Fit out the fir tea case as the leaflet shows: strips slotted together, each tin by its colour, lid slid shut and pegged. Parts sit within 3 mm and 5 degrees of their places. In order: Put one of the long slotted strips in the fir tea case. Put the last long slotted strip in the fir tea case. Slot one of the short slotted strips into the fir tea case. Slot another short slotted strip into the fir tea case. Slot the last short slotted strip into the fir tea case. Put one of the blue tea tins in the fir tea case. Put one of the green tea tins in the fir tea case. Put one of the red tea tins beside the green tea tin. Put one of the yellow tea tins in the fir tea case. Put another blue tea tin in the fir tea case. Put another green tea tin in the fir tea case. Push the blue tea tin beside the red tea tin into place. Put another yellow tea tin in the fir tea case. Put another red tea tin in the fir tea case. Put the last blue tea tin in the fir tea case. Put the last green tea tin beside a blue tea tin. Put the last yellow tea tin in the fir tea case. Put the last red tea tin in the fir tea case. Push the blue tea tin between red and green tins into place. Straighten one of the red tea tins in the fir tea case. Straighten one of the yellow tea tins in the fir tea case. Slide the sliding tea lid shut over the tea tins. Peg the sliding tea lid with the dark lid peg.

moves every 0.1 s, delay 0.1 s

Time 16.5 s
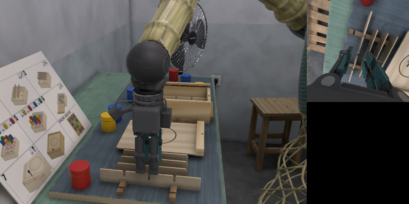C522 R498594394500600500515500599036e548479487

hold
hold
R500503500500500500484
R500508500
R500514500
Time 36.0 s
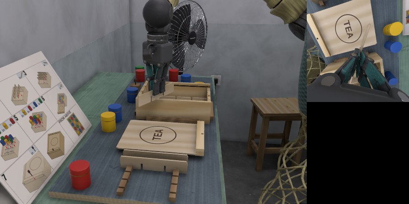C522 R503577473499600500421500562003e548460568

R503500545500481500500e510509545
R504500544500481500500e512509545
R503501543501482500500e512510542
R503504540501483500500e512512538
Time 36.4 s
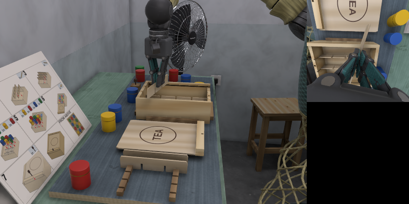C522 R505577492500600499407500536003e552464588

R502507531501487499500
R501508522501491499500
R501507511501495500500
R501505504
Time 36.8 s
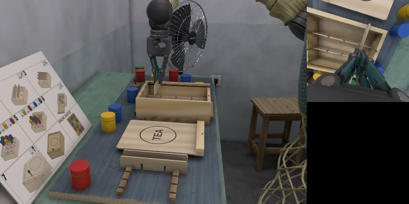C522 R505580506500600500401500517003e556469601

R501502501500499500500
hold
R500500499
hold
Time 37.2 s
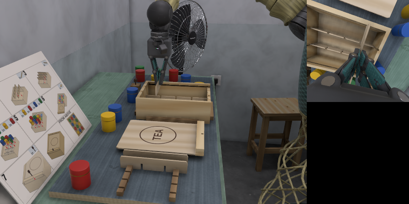C522 R506581508500600500401500514003e557469602

hold
hold
hold
R500504499
R500509498
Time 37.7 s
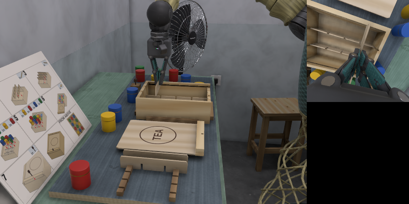C522 R506581508500600500401500515003e556469602

R500516498
R500521499e492510499
R500520500
R500516500499500501500
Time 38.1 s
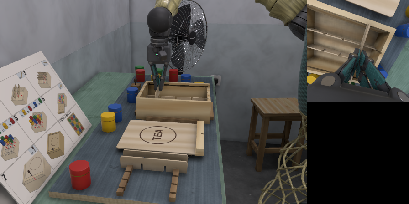C522 R506588507500600500401500515003e554472601

R500512499
R500512499
R500512499
R500513500
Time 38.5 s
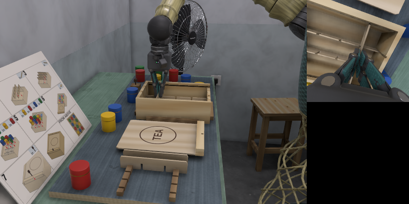C522 R506594507500600499401500514003e552474600

R500512500
R500511499e495507498
R500509499e496507499
R500507500
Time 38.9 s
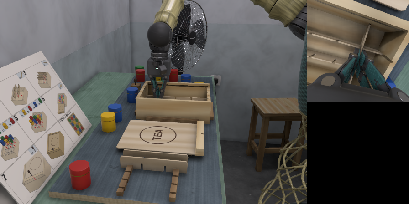C522 R505600507500600499401500515003e550476598

hold
hold
R500502500500500500510
R500502500500500499508
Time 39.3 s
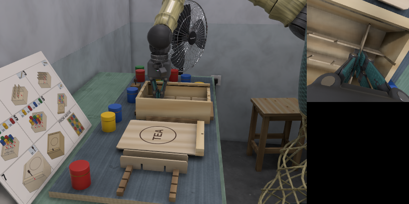C522 R505601507500600499401500515003e549477598

hold
hold
hold
hold
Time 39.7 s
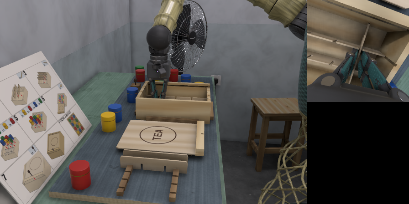C522 R505602507500600499401501515014e549478598

hold
R500494499
R501485499
R501472500
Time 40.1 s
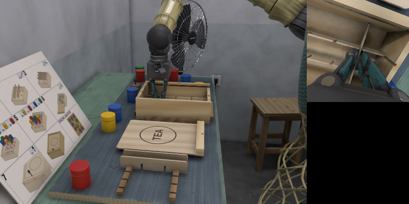C522 R505601507500600499401501515014e549477598

R501463499e513486507
R500461493500497500500e510487503
R499467485501493500522e504489495
R498478473501488500500e494493483
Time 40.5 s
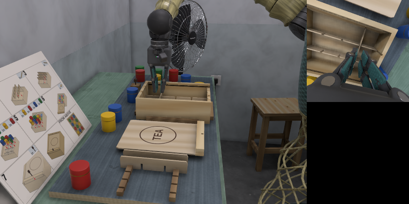C522 R506587506500600499401500513014e554472601

R499490464500484500500e487498475
R498496460500482500500e484501470
R497498460500482500500e483504469
R498500460500482500500e483506470
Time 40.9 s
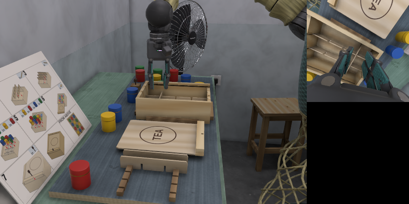C522 R505580492500600499400500490036e550470591

R498500460500482500500e485506470
R498500460500482500500e485507469
R498500460500482500500e486507470
R498500461500482501500e487507469
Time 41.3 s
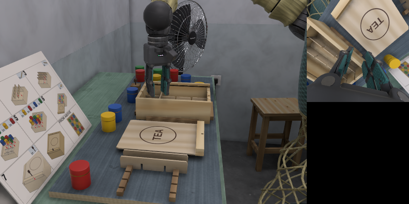C522 R504580475500600500407500464036e543472577

R498500460499482501500e488508469
R498500460499481500500e489509469
R498500460500481500500e489510468
R498500460500482500500e490511468
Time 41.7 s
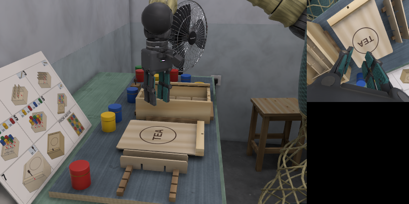C522 R503580457500600500420500439036e538476563

R498500460500482501500e491511468
R498500461500482501500
R498499461499482500500
R498500460499482500500
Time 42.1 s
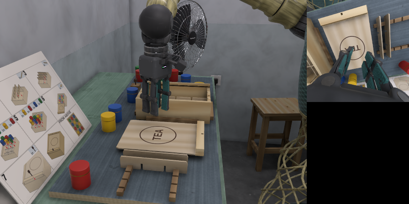C522 R502580440500600500440500420036e534480548

R497501460500482501500e495513467
R498503460500482501500e495516466
R498508462500482500500e496517467
R498517465500484500500e496520468
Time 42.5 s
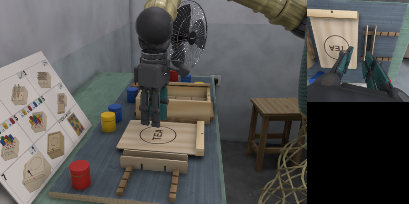C522 R501580423500600500464500407036e532486533

R498525470499486500500e495523471
R499526481499491501500e496519481
R499521492499496501500e497513491
R501513498e498508497
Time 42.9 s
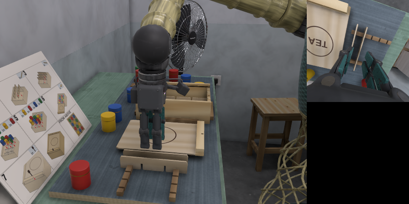C522 R500590410500600500484500401036e530495521

R500506500
R500503500
hold
hold
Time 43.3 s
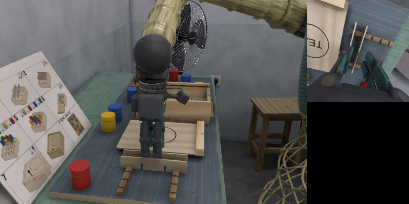C522 R500593410500600500485500401036e529497520

hold
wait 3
R500504500501500500484
R500509499
R501514498
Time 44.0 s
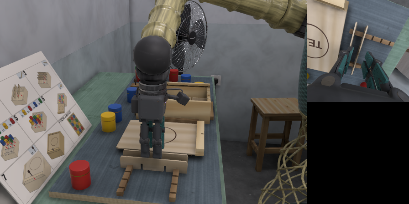C522 R500595410500600500485500401030e529498519

R500516499
R500515500
R500512500
R501508500e498507500
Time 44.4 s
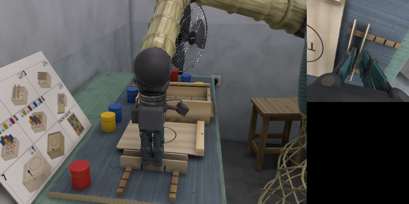C522 R500601409500600500485500401020e529501518

R501504500
R500502500
hold
R500500499500500500480
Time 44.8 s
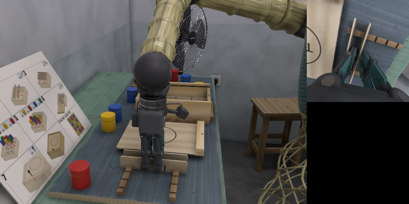C522 R500603409500600500485500401020e528502518

hold
hold
hold
hold
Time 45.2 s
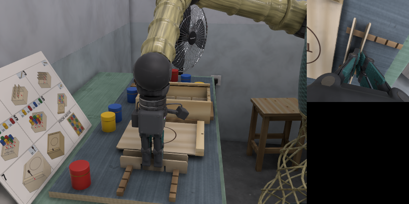C522 R500603409500600500485500401004e528503518

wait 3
R501493500
R501485500
R501475500
R501467501e503485506
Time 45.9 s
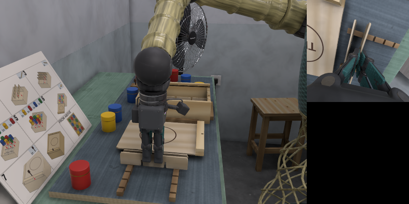C522 R500599409500600500485500401004e529501518

R501459507500503500500e504479513
R503458516500508500500e506473520
R506465528500513500500e506472529
R509477536500517499500e506475535
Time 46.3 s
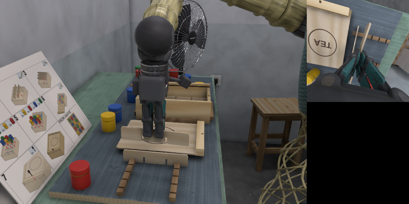C522 R501582414499600500477500403004e531491524

R509489540500519499500e505480537
R509496541501519499500e505484536
R508499541501519499500e506485535
R509500541500519499500e507486535
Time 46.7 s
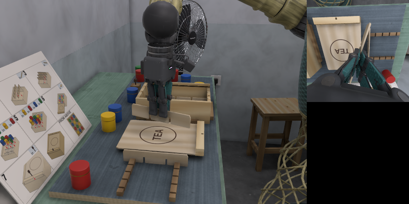C522 R505577431500600500451500413004e533482539

R509500541500519500500e509486535
R509501541500520500500e510487534
R508500541501520499500e510488534
R508500541501519499500e511488534
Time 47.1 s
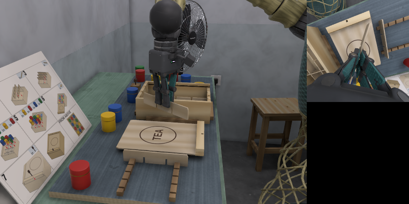C522 R509578449500600499428499431004e537475555

R509500541501519500500e513488534
R509500540500519500500e514489533
R509500540500519500500e515490533
R509499541500519499500e516491533
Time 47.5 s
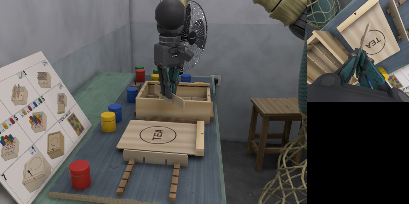C522 R512578467500600499411499454004e542470570

R509499541500519499500e516493533
R508499540501519500500e517492532
R508500540501519500500e518493531
R509501540501519500500e519494532
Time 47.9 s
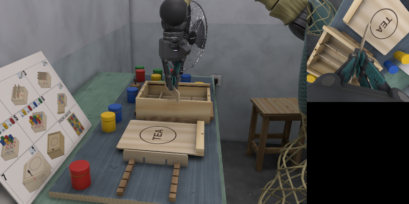C522 R516577485500600499402500482003e549467585

R509502539500518500500
R508503536500517499500
R506506528501514499500
R504507519501509500500
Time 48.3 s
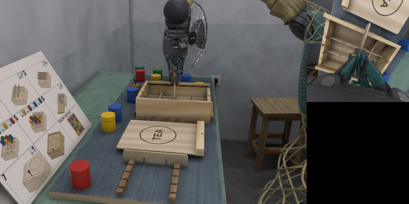C522 R519579501500600499400500508003e558465599

R502507510501505500500
R501505504e499504503
hold
hold
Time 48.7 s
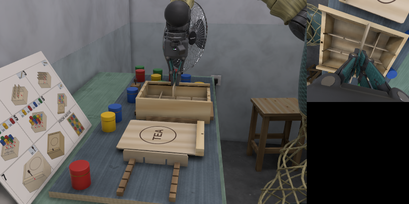C522 R520581505500600500401500515003e559465603

hold
hold
hold
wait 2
R500506500
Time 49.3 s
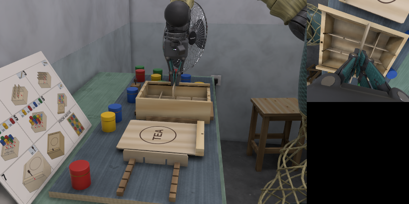C522 R520581505500600500401500515003e559466603

R500513500
R500518500
R500520499499500500500
R500517500
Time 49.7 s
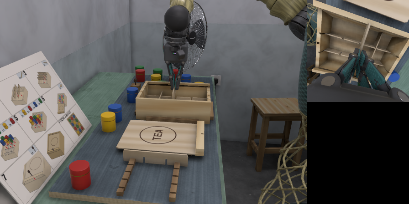C522 R520586505500600500401500515003e557467601

R500514500e494508499
R500512499e494507498
R500512499e495506497
R500511500e496504497
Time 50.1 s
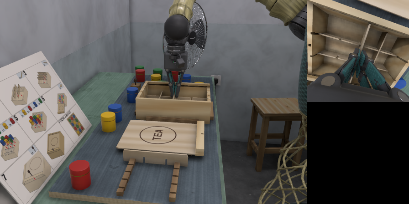C522 R520593505500600499401501515003e555470600

R500512500e495505497
R500512500e495505497
R500512499e495505497
R500509499e496504497
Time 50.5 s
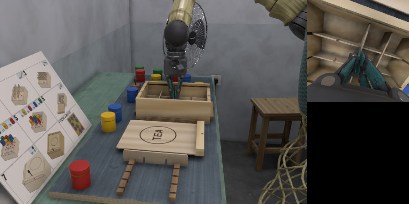C522 R520598505501600499401501515003e552472599

R500506499e497503498
hold
hold
hold
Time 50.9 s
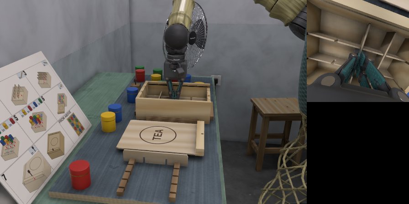C522 R520600505500600500401500515003e551473598

hold
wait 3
R500504500500500500510
R500504500500500500508
hold
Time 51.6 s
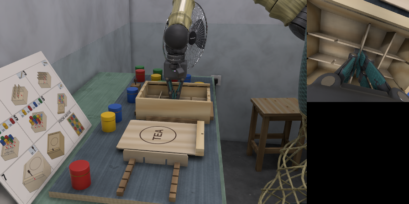C522 R520601505500600500401500515011e551473598

hold
hold
hold
hold
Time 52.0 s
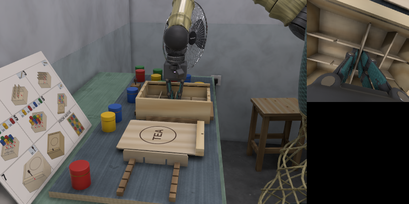C522 R520601505500600500401500515014e551473598

R500493500
R500485500
R501473499
R501463498e515487510
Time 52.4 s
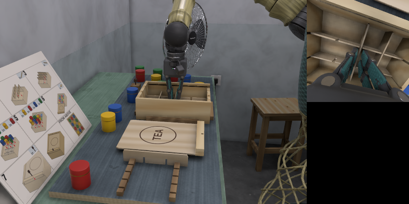C522 R520597505500600500401500515014e552472598

R499461493500497500500e512489507
R497466487500493500522
R495479476500488500500
R494489467500484500500
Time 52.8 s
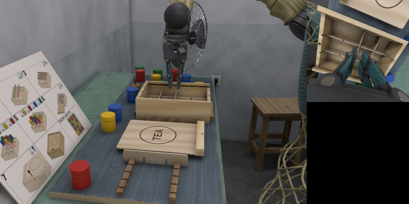C522 R519582501500600499400500507022e557466600

R492496463500482499500e482504472
R492498464500481499500e481507472
R492500465500482500500e482507472
R493500464500482501500e483507472
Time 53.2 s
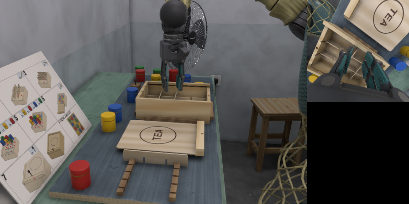C522 R516580486501600500402501480036e551467589

R493500463500481501500e484508472
R492500464500482500500e485508472
R492500464499482500500e486509472
R493499464499482500500e487509472
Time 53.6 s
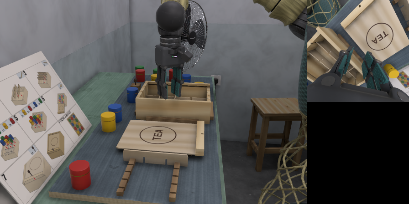C522 R513580470501600500411501454036e544470576

R493500464500482500500e488509471
R493500464500482501500e488510471
R493501464500482501500e489512472
R492500465499482500500
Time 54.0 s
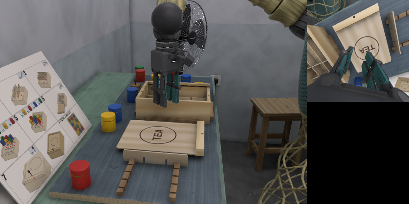C522 R510580454500600500427500432036e538474563

R493500464499482500500
R492499464500482501500
R493500464500482501500e492512470
R493500464500482500500e492515471
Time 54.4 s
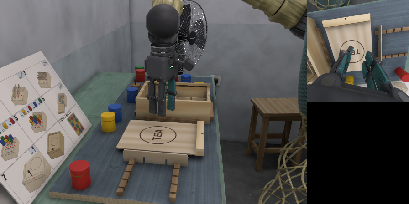C522 R506580439500600500449500414036e535479549

R492504465499482500500e492517470
R492509465500482501500e494517470
R494518467500483501500
R495525472500486500500
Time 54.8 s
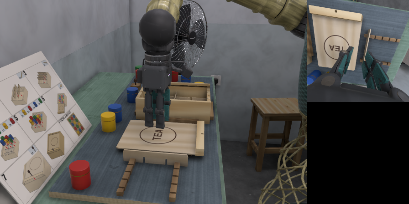C522 R503582423500600500474500403036e531486536

R496525483499491500500
R498522493499496501500
R499514499
R501507500
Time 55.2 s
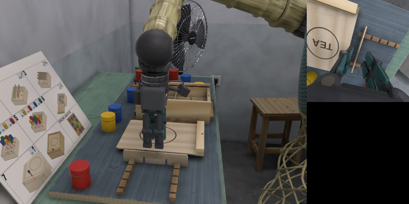C522 R501593417500600500485500401036e530494527

hold
R500501500
Re498505502
hold
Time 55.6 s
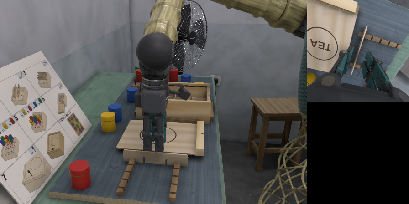C522 R501594417500600500485500401036e529494526

hold
hold
hold
R500506500500500500484
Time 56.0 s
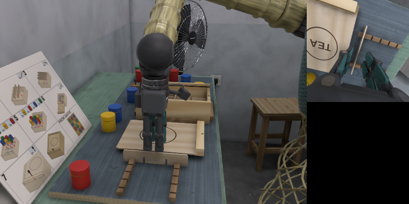C522 R501594417500600500485500401036e529496527

R500513500
R500519499
R500519499
R501515500
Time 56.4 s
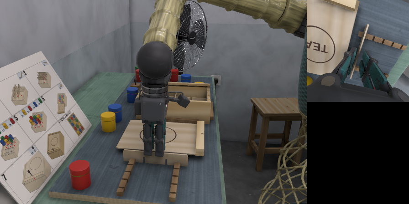C522 R501600417500600500485500401020e528498526

R500508500
R500503500
hold
R500499500500500500480
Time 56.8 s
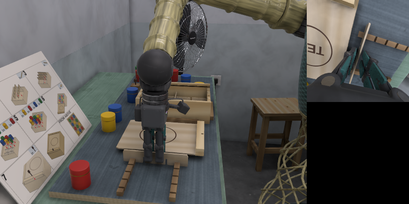C522 R501603417500600500485500401020e528500525

R500499500
hold
hold
hold
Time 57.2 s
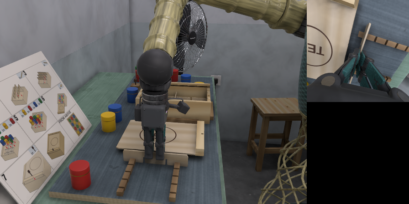C522 R501603417500600500485500401003e528500525

hold
R501493500
R501485500e501495503
R500475500e502491504
R501469501e504485505
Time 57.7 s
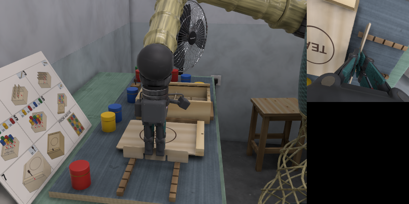C522 R502599417500600500485500401003e528498526

R503461506500503499500e506478510
R506457513500507499500e508472516
R509463524500512500500e508473525
R513475532500517500500e508475532
